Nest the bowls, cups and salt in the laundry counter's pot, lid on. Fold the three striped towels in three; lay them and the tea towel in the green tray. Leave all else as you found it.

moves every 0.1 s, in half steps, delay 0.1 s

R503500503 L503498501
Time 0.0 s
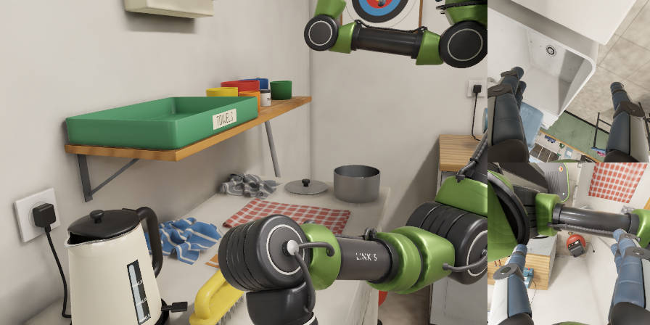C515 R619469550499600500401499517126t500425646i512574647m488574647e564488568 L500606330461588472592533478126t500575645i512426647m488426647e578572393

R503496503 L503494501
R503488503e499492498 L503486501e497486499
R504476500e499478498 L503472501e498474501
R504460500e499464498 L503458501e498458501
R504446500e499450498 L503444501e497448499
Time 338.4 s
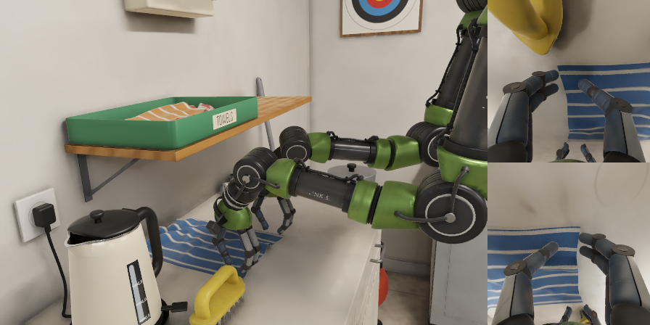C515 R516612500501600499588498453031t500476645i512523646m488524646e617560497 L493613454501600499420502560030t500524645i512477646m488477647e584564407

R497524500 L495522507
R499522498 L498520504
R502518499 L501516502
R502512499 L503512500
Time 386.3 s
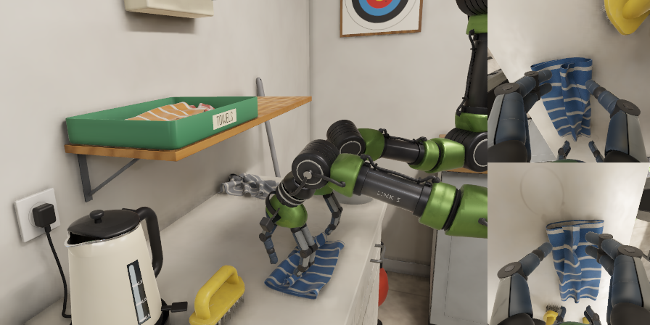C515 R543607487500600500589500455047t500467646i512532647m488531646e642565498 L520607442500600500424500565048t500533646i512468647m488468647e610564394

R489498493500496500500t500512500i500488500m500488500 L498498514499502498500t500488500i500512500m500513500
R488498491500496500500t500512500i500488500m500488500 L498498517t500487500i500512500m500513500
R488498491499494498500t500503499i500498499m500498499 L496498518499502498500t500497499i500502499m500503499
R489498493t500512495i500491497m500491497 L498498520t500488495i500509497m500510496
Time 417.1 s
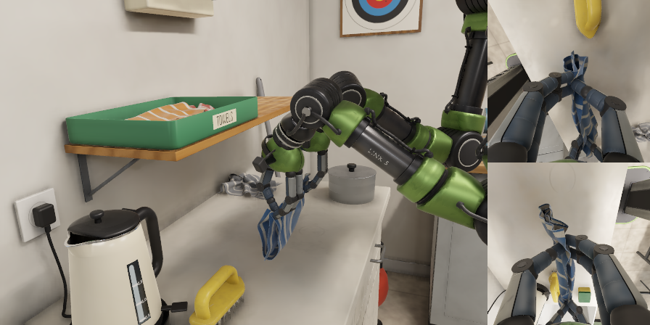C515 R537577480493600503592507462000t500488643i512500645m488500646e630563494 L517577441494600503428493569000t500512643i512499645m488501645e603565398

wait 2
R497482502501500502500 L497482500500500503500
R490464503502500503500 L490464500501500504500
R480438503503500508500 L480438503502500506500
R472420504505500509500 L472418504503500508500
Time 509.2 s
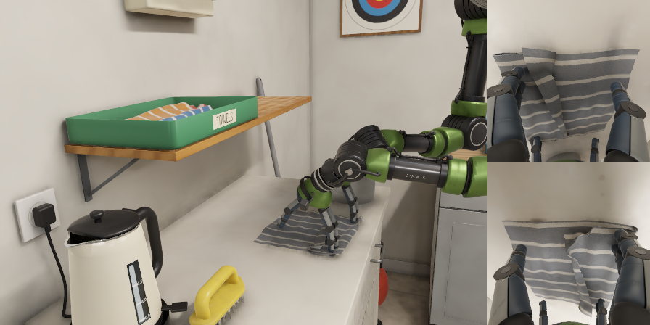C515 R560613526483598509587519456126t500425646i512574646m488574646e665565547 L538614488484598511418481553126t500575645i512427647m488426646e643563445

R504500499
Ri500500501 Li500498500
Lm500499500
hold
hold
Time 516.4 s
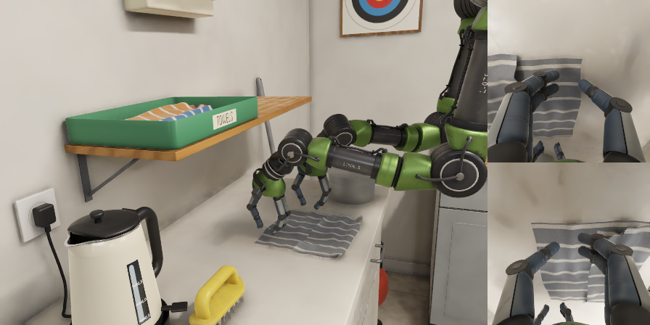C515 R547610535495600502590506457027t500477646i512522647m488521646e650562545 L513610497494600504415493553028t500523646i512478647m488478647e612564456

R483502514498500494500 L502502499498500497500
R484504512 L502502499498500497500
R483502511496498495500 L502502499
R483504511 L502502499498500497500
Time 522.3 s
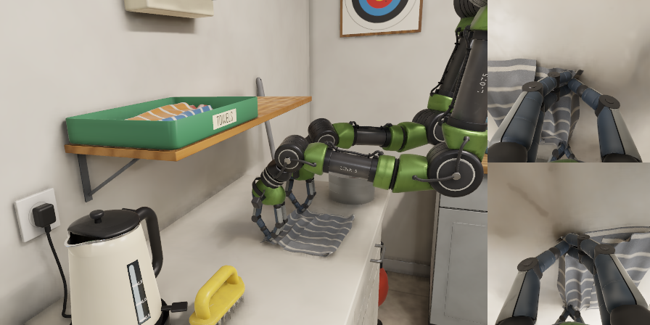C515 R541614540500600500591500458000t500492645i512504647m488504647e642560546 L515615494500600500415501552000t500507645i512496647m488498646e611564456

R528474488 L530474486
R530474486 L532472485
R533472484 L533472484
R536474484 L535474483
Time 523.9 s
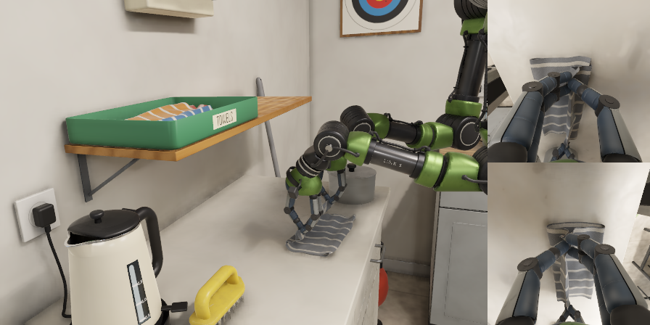C515 R562605529500600500591500458000t500492645i512504647m488504647e659564546 L536606483500600500415500552000t500507645i512496647m488498646e632565449

R524526489 L524524489
R523526490 L521526488
R518522491 L517522492
R513516494 L512516493
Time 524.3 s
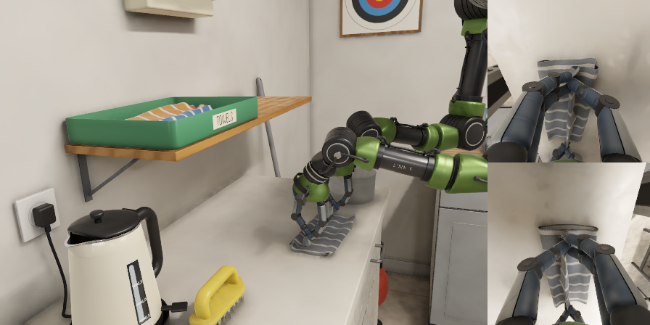C515 R566609527500600500591500458000t500492645i512504647m488504647e663564547 L540610481500600500415500552000t500507645i512496647m488498646e638564448

R509510498501500502500 L509510495
hold
hold
R503500500
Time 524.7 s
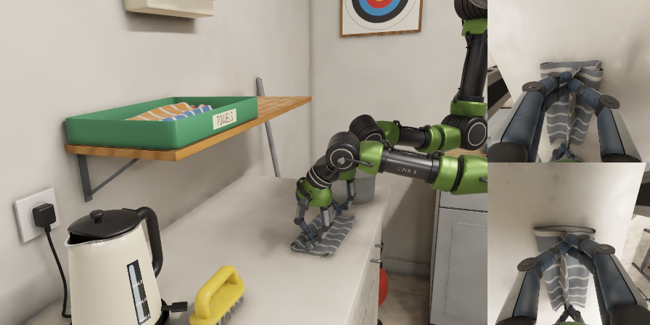C515 R567611526500600500591500458000t500492645i512504647m488504647e664565547 L541612480500600500415500552000t500507645i512496647m488498646e639564447

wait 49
R504502499 L504500499
R506504498 L506502498
R508506497 L508506497
R510508497 L509508495
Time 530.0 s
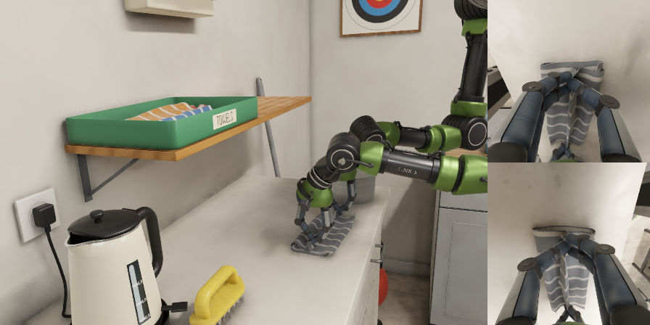C515 R567612526500600500591500458000t500492645i512504647m488504647e664565548 L541612480500600500415500552000t500507645i512496647m488498646e639564447

R510510497 L509510495
R510510497 L511510494
R509508495 L509510495
R508506497 L508508497
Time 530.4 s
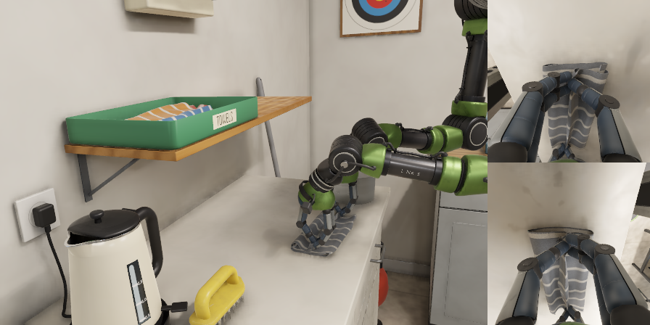C515 R568613525500600500591500458000t500492645i512504647m488504647e665565548 L542614479500600500415500552000t500507645i512496647m488498646e641563447

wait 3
R503500500
hold
hold
Rt500526484i500479488m500480488 Lt500475485i500520489m500518490
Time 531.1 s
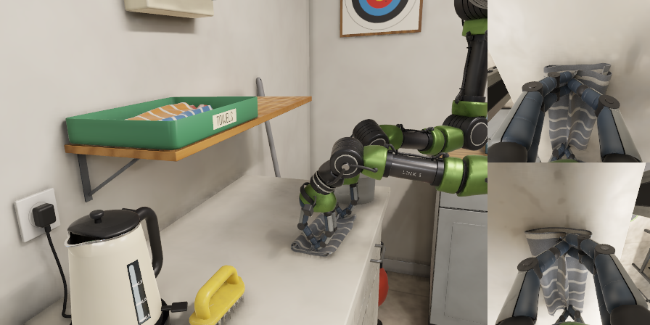C515 R569614525500600500591500458000t500492645i512504647m488504647e666565548 L543615479500600500415500552000t500507645i512496647m488498646e641563447

R504500499t500513492i500492494m500492494 L504498499t500488493i500508495m500506495
R507500499t500497499i500507499m500507499 L506498498t500504499i500493499m500492499
R510498497t500491500i500512500m500511500 L509498495t500510501i500488500m500487501
R513496494t500489501i500513500m500512501 L513498494t500512501i500487500m500486501
R515496493 L517496492i500491501
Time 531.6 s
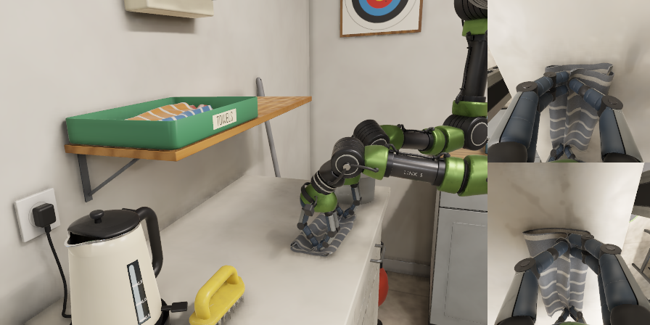C515 R570614524500600500591500458010t500486645i512513646m488513646e666565548 L544615478500600500415500552010t500514645i512487646m488487646e642563447

R519494492t500497500i500504500m500504500 L519494492t500503500i500496500m500496500
R519492492i500500501 L521492491
R518484494t500501500m500499500 L518484494i500501500m500501500
R512478496i500499500 L512478496
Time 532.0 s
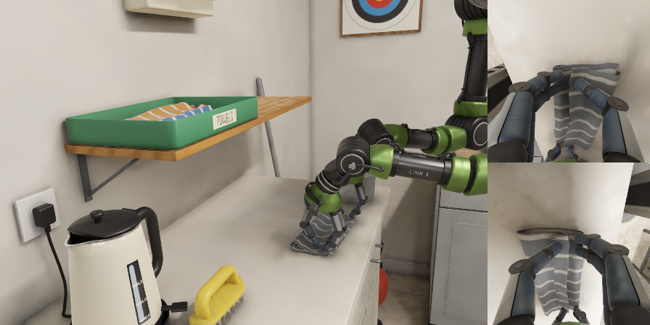C515 R572613523500600500591500458017t500482645i512517647m488517646e668565548 L546614477500600500415500552017t500518645i512483646m488483646e644563446

R500474500 L501474502
R491474505 L491474505
R483478508 L483478508
R480484511 L480484511
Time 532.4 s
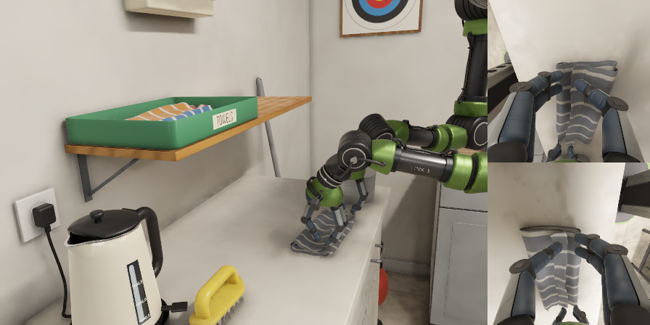C515 R572610523500600500591500458016t500483645i512516646m488516647e668565548 L546610477500600500415500552016t500518645i512484646m488484646e644562446

hold
R494496505 L494496505
R498498501
hold
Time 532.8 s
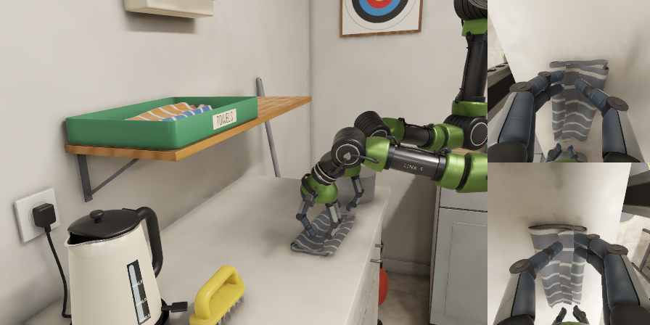C515 R569608525500600500591500458016t500483645i512516646m488516647e666565548 L543609478500600500415500552016t500518645i512484646m488484646e641563447

hold
R494502499499498498500 L497500505
R487504500498496497500 L492502509499502498500
R476506499499492496500 L485506517498504497500
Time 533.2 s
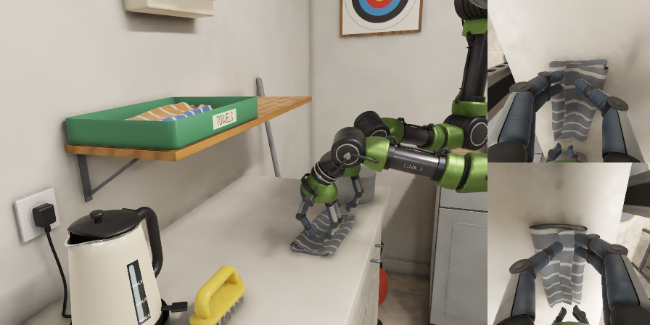C515 R569609524500600500591499459016t500483645i512516646m488516647e665565547 L543609479500600500415500553016t500518645i512484646m488484646e640563447

R468506498498490494500 L481506521496508495500
R463508496498488494500 L476508524495508494500
R462508497498488494500 L476508524495508494500
R466514499498488494500 L479514522498508494500
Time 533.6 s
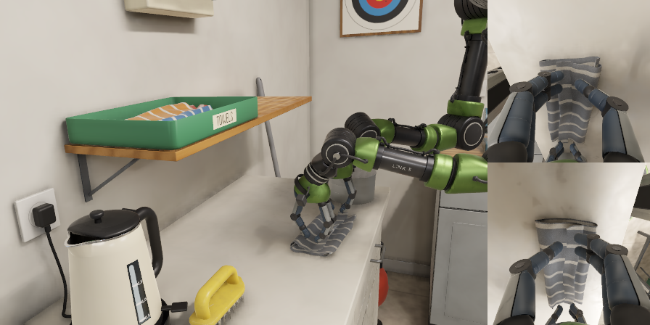C515 R563610524504600499593496464016t500483645i512516646m488516647e659564546 L539611482503600497417504556016t500518645i512484646m488484646e634564448

R473518498 L484518518499506496500
R484522500498494497500 L490522513
R493524501 L496524508
R498524501 L501524504
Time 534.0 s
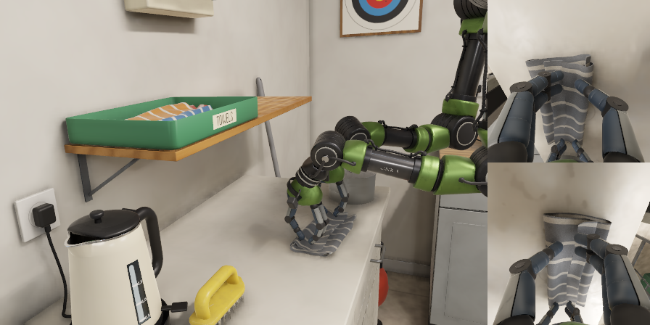C515 R559613524506600498594494468016t500483645i512516646m488516647e655563545 L537613485505600497419506558016t500518645i512484646m488484646e631565449

R502522499 L501520502
R503518500 L503516500
R503512500 L503512500
Lt500500501
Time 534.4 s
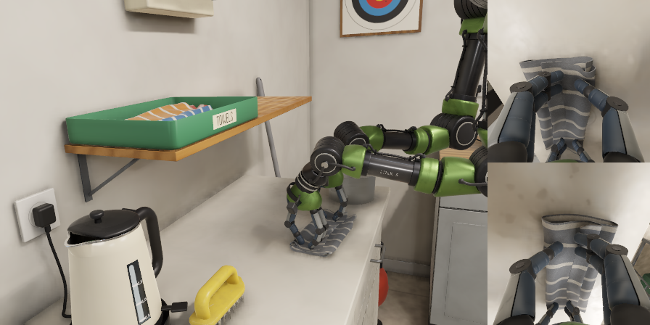C515 R559616524506600498595494468015t500483645i512516646m488516647e655563545 L537617485505600497419506558016t500517645i512484646m488484646e630565449

Rt500500501 Lt500500501
R503506500 L502506499i500499500
hold
Rt500499501 L503506498499500498500t500501501
Li500500501m500501500
Rt500498501 Lt500502501
Rt500493501i500504500m500505500 Lt500507501i500495501m500496500
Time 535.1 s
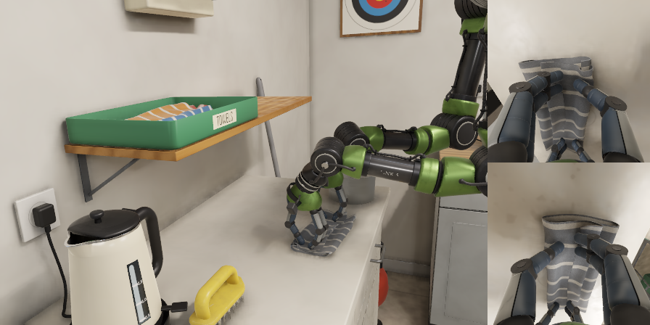C515 R559616524505600498595494468014t500484645i512516646m488516647e655563545 L537617485505600497419506558015t500516645i512484646m488484646e630565449

R509506498500500500500t500483501i500512500m500515500 L506506498500500500500t500517500i500485500m500486500
R512504498501500502500t500471500i500520500m500524499 L509506495501500502500t500529500i500473500m500474500
R513504497t500460498i500526500m500533498 L511506494t500540498i500462498m500464498
R512504498501500502500t500452495i500529500m500541496 L511506494501500502500t500549495i500454495m500456495
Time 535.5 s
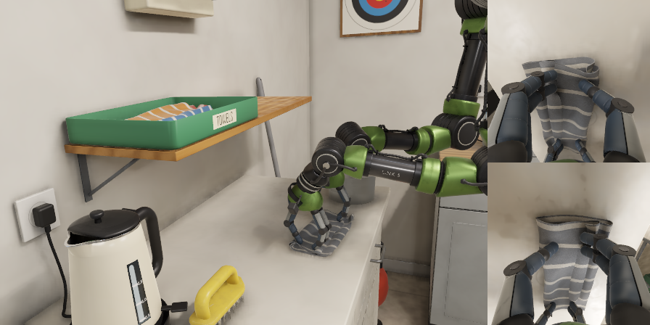C515 R560616524505600498595495468042t500470645i512529647m488530646e656563545 L538617485504600497419505558041t500529645i512470646m488470646e631565449

R510506500t500449490i500531499m500535497 L508506494501500502500t500552490i500452491m500463496
R509504498501500502500t500458488i500524499m500519500 L508504494t500542489i500478498m500482500
R510500497t500473491m500505502 L508500494t500527491i500498502m500497502
R512498496t500505504i500505500 L511498494t500498503i500511505m500505503
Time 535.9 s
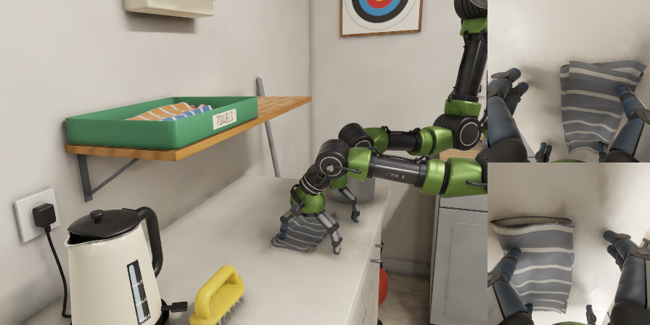C515 R561617523504600499595496468126t500416637i512561646m488567644e658564546 L539618484504600498419504558126t500586636i512424642m488430644e633565449

R513498497t500519509m500497502 L511498494501500502500t500480509
R513498497t500523510 L512498496t500476510
R512500498500500503500 L509500495t500483506
R512500498t500509503 L509500495t500489504
